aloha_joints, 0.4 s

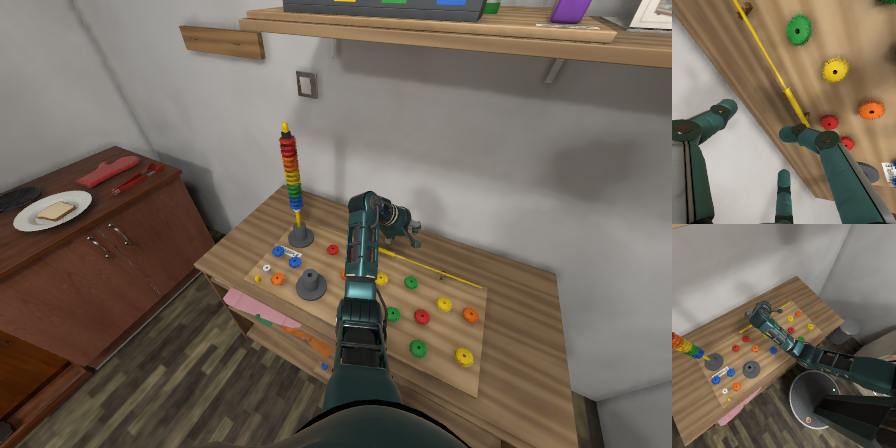R joints -18 42 76 -48 -87 -102, 683 81 205, 42 -3 -91, -39 90 -21, 79, tips 0 -68 152, 2 1 148, -63 36 152. Torso joints 680. Base. Head 23 45. Camera 105 32 798, 65 28 -70, 40 -92 0
[-0.307, 0.738, 1.330, -0.843, -1.517, -1.776, 0.54, 0.000, -0.068, 0.152, 0.002, 0.001, 0.148, -0.063, 0.036, 0.152, 0.680, 0.000, 0.000, 0.000, 0.408, 0.780]

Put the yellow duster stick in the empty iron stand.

[-0.307, 0.743, 1.335, -0.843, -1.524, -1.784, 0.53, 0.000, -0.068, 0.152, 0.002, 0.001, 0.148, -0.064, 0.037, 0.152, 0.636, 0.000, 0.000, 0.000, 0.408, 0.780]
